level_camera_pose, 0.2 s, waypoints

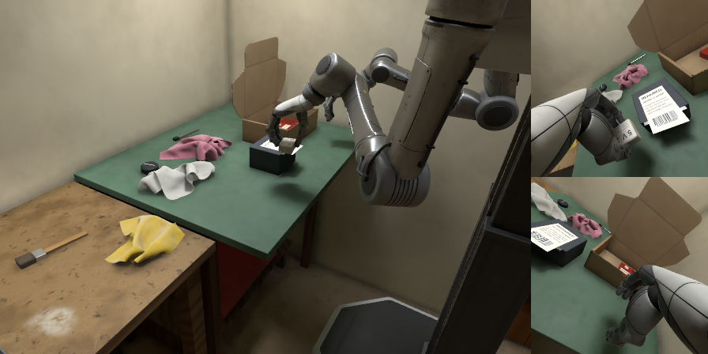R 272 437 1173, -1 100 0, -85 0 53, 63, tips 12 11 134, 25 90 135, 7 90 135, -11 91 132. L 73 412 923, -1 100 0, 95 0 -31, 35, tips 14 -22 134, 24 -74 135, 7 -74 135, -11 -73 131. Base. Camera 1350, 1 50 87, 100 -3 0
R568609543499600500415500553063t500500500i500500500m500500500r500500500 L518603481499600500595500469035t500500500i500500500m500500500r500500500 B500500500

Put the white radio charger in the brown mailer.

R567609543500600500415500552063 L518603480500600500595500469020t500483496i499509498m500505499r500502500 B525526453
